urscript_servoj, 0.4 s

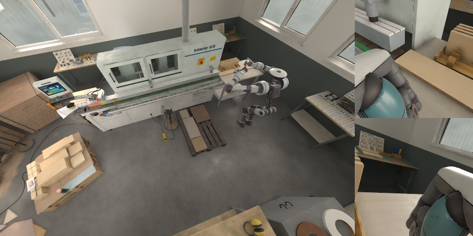R joints 111 32 -78 88 17 -84 97, 989 -165 975, 48 -6 -87, 69 -58 42, 0, tips 29 54 100, 26 60 154, 9 55 93. L joints 96 61 -46 132 48 -102 119, 688 263 1062, 41 -36 -84, -58 -81 7, 0, tips 29 -54 100, 26 -59 153, 9 -55 93. Torso joints 354. Base. Camera -1006 1931 2645, 53 -12 -84, -27 -96 -4
servoj([1.9420, 0.5627, -1.3661, 1.5306, 0.3016, -1.4638, 1.6870]) # right
rq_move(255) # right
set_thumb([0.029, 0.054, 0.100]) # right
set_index([0.026, 0.060, 0.154]) # right
set_middle([0.009, 0.055, 0.093]) # right
servoj([1.6705, 1.0616, -0.7943, 2.3086, 0.8454, -1.7859, 2.0796]) # left
rq_move(255) # left
set_thumb([0.029, -0.054, 0.100]) # left
set_index([0.026, -0.059, 0.153]) # left
set_middle([0.009, -0.055, 0.093]) # left
set_torso([0.354])
set_base([0.000, 0.000, 0.0000])

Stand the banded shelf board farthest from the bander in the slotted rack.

servoj([1.8934, 0.5363, -1.4125, 1.4785, 0.2119, -1.4299, 1.7277]) # right
servoj([1.6591, 1.0089, -0.8325, 2.3419, 0.7613, -1.8046, 2.1363]) # left
set_thumb([0.030, -0.055, 0.099]) # left
set_index([0.026, -0.060, 0.153]) # left
